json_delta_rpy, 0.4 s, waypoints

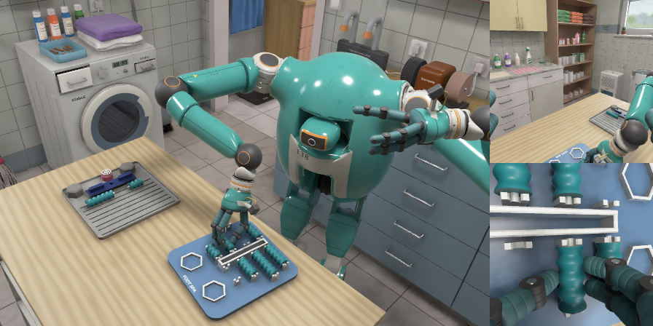R 492 -112 41, 45 1 -89, 81 -41 41, 20, tips 0 -19 145, 12 18 146, -12 19 146. L 444 175 453, 46 -88 -7, -89 -46 -3, 126, tips 0 75 145, 12 -74 147, -12 -74 147. Base. Camera 1205 297 855, -73 -38 -56, -47 88 3

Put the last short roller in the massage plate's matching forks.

{"right": {"position": {"x": 0.0, "y": 0.1, "z": 0.2}, "rotation": {"roll": 0.0, "pitch": -0.2, "yaw": 0.0}, "grip": 0.22, "thumb": {"thumb_x": 0.0, "thumb_y": -3.2, "thumb_z": 0.3}, "index": {"index_x": 0.0, "index_y": 2.9, "index_z": 0.1}, "middle": {"middle_x": 0.0, "middle_y": 2.8, "middle_z": 0.1}}, "left": {"position": {"x": -0.3, "y": 0.2, "z": 0.1}}, "base": {"forward": 0.0, "left": -0.2, "turn_left": 0.0}}
